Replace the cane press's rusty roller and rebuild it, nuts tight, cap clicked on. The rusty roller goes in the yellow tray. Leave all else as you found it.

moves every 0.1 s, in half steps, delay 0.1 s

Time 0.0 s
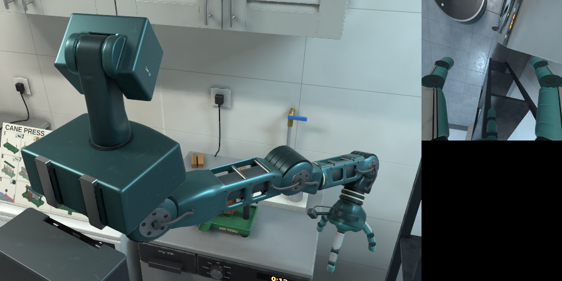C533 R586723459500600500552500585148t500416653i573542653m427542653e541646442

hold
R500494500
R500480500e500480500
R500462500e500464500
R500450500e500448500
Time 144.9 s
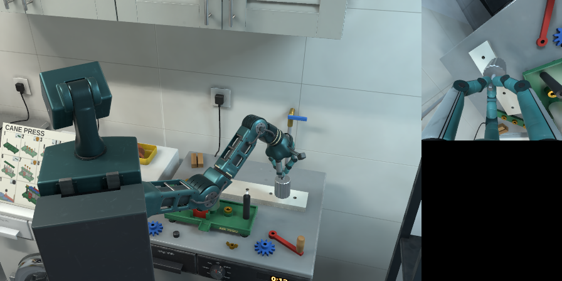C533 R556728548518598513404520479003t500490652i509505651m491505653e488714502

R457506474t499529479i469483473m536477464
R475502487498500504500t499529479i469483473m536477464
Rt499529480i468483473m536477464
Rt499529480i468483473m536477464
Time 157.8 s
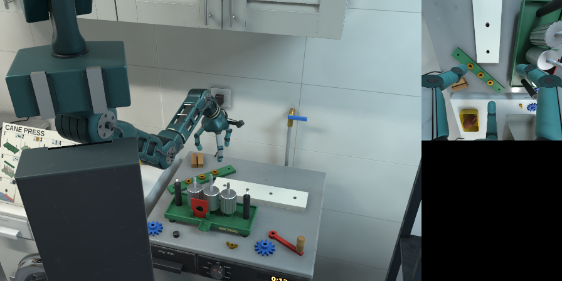C533 R499722582500600499432499426100t500442653i550529653m450529652e459673512

R437506577503472499500
R451504557502482501500
R469502536502490501500
R487502516
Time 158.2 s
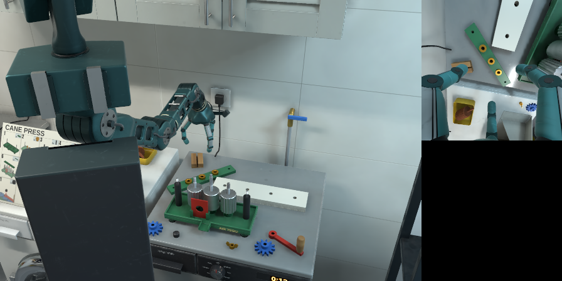C533 R488723595500600499445499416100t500442653i550529653m450529652e456666519

hold
hold
hold
R500500500
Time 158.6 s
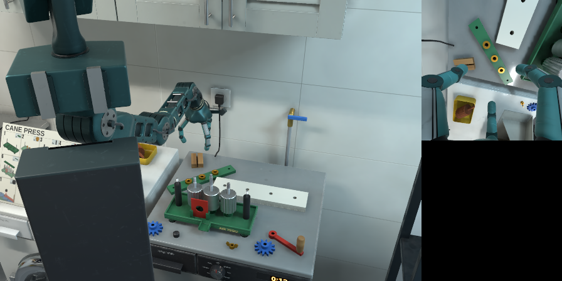C533 R487723597500600500447500415100t500442653i550529653m450529652e455664520

R500506500
R499520502e500518500
R499534502e500536500
R498546499e500548500
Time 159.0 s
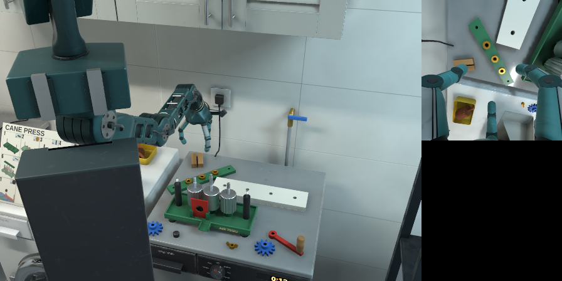C533 R487727597500600500447500415100t500442653i550529653m450529652e455668520

R500554500e500544500
R500552500e500542500
R500546500e500542500
R500540500e500542500
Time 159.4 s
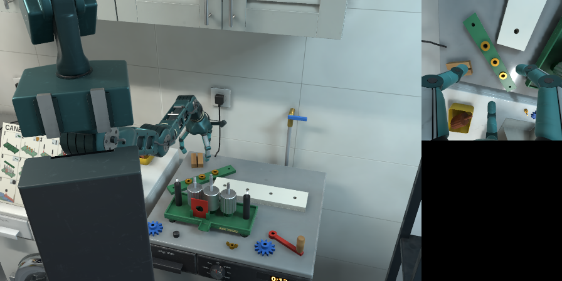C533 R487736598500600500447500415100t500442653i550529653m450529652e455674520

R500542500e500542500
R500542500500498500500e500544500
R500542500e500546500
R500542500e500546500
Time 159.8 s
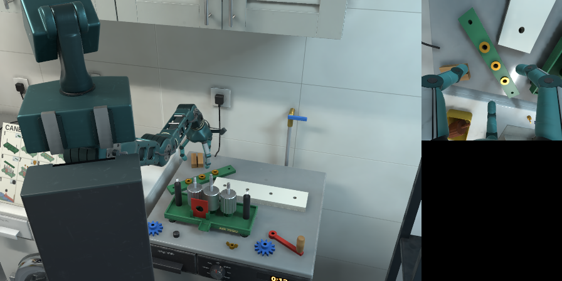C533 R487745598500600500447500415100t500442653i550529653m450529652e455683520

R500546500e500544500
R500544500e500544500
R500540500e500544500
R500532500e500546500
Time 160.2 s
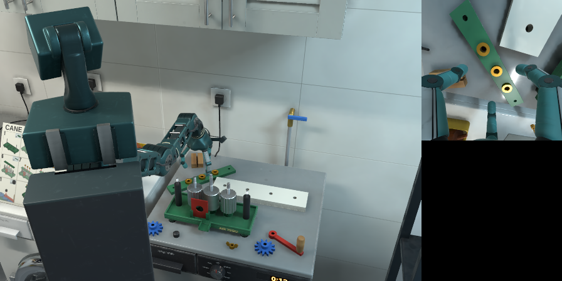C533 R487755598500600500447500415100t500442653i550529653m450529652e455695520

R500522500e500534500
hold
hold
hold
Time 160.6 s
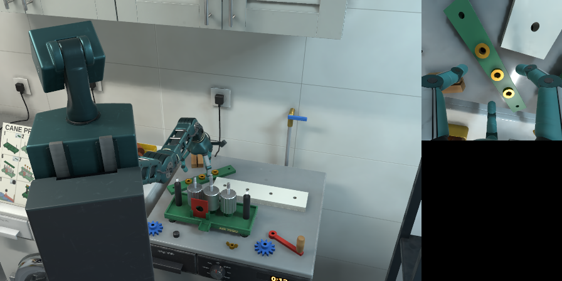C533 R487758598500600500447500415100t500442653i550529653m450529652e455699520

hold
hold
R499520497t500504499i497498499m504498500
R499540497t500510499i492495499m509495500
R499546497t500512500i490494500m511494500
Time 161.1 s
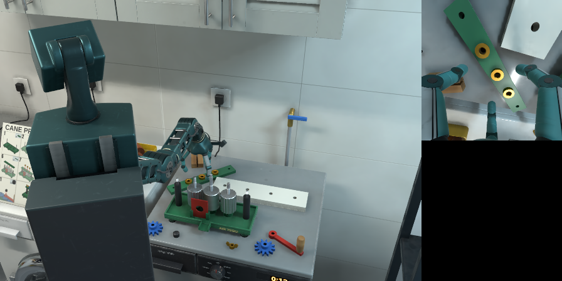C533 R487759598500600500448500415099t500443653i550529653m450529652e455699520

R500536500t500512500i489494500m511494500
R500522500t500511500i489494500m510494500
Rt500512500i490494500m510494500
Rt500512500i490494500m510494500
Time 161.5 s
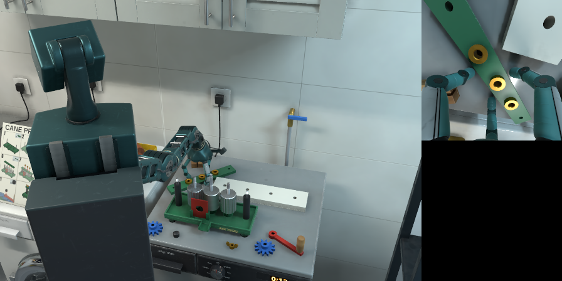C533 R487766597500600500448500415070t500457652i538522652m462522652e456698521

Rt500512500i501500500m510494500
Rt500510500m510494500
R497502501t500505498i491495497m506497498
Rt500508496i481489495m511493495
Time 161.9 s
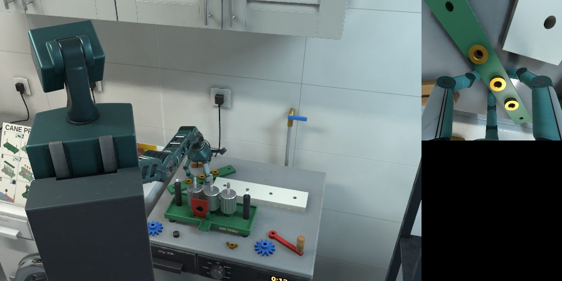C533 R487766597500600500448500415053t500469653i537521653m473516653e456698521

Rt500511494i474485491m515491492
R501500498
Rt500513495i474485491m516491493
Rt500512496m515492494
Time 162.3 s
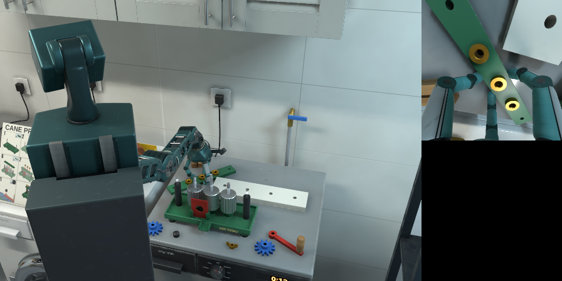C533 R487767597500600500448500415047t500473650i536521652m477513651e456698521

Rm514492494
Ri473484491m514493494
R501492498e500492500
R500480500e500480500
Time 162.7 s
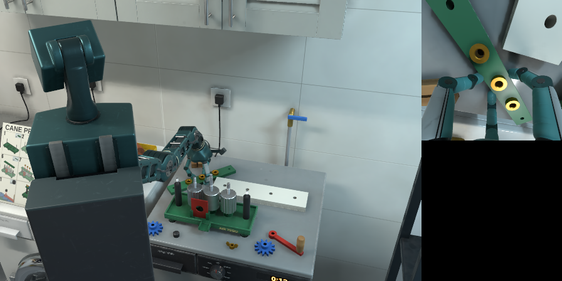C533 R487766597500600499448500415045t500475650i537521653m478513650e456698521

R502462501m514492493e500466500
R501446503e500458500
R500432500e499458497
R498438499e498458499
